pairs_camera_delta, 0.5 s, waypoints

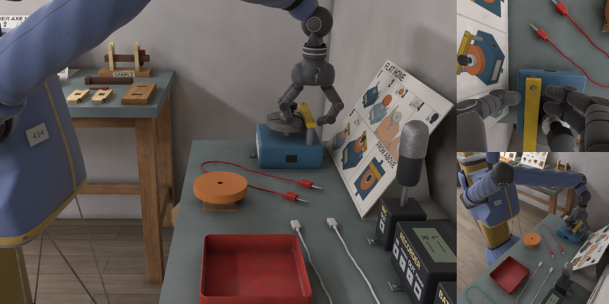R 214 -74 1248, -1 92 39, -100 -1 1, 39, tips 0 -32 158, 15 30 160, -15 29 159. Base. Camera 538, 0 -92 -39

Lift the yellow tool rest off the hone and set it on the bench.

position x=+2 y=+0 z=+1 rotation rx=-0.1 ry=+0.1 rz=-0.1 grip=-10 thumb thumb_x=+0 thumb_y=+5 thumb_z=+0 index index_x=+0 index_y=-5 index_z=+0 middle middle_x=+0 middle_y=-4 middle_z=+1
